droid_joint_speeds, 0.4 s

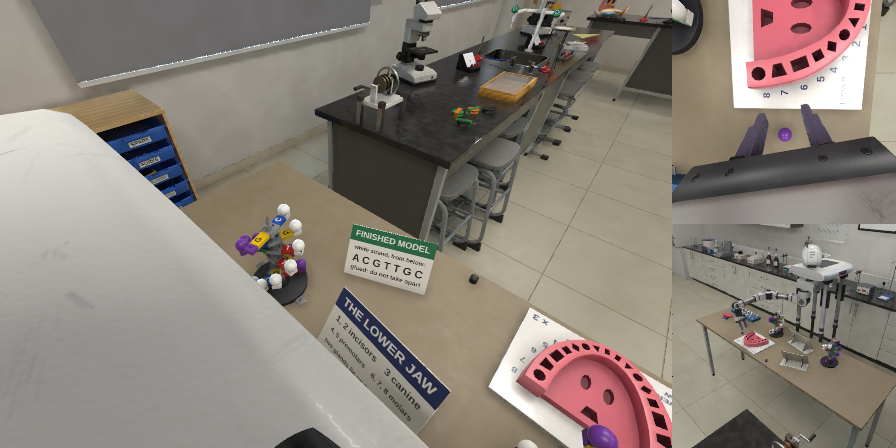R joints 73 90 -97 67 -67 91 -110, 709 -333 92, -8 35 -93, 98 22 -1, 47. Torso joints 683. Base. Head 44 43. Camera 230 57 660, 53 51 -68, 69 -72 0

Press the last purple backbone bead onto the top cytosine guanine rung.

[-0.18, -0.11, -0.03, -0.60, -0.04, 0.05, -0.31, 0.57, 0.000, 0.000, 0.000, 0.000, 0.00, 0.00]
